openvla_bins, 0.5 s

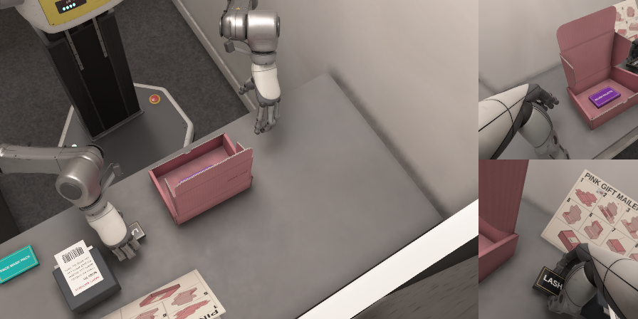R -285 196 1288, 3 35 94, 53 79 -31, 42, tips 14 21 134, 25 79 135, 6 80 135, -11 80 132. L 29 -132 1344, -32 44 84, -45 -85 27, 104, tips 9 10 133, 25 -112 135, 6 -112 136, -12 -113 132. Base. Camera 2170, 5 -39 -92

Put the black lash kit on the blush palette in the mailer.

125 86 71 128 128 129 67 128 128 128 128 128 128 128 128 128 128 128 128 128 128 128 128 128 128 255 128 128 128 128 128 128 128 128 128 128 128 128 128 128 128
